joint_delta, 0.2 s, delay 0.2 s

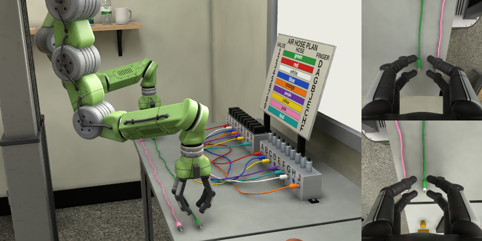R joints 39 -5 7 100 133 130 95, 337 -410 852, 0 0 -100, 100 -2 0, 19, tips 18 -17 147, 18 18 147, -18 18 147, -18 -17 147. L joints 26 -33 48 81 140 118 112, 343 328 853, 1 0 -100, -100 3 -1, 20, tips 18 18 147, 18 -18 147, -18 -18 146, -18 18 147. Torso joints 814. Base. Camera 67 -1530 1429, 20 94 -28, 97 -22 -4

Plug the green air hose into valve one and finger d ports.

R500500500501500500499501i500500500m500500500r500499500 L500499500501500500500501i500500501m500500501r500501500 B500500500
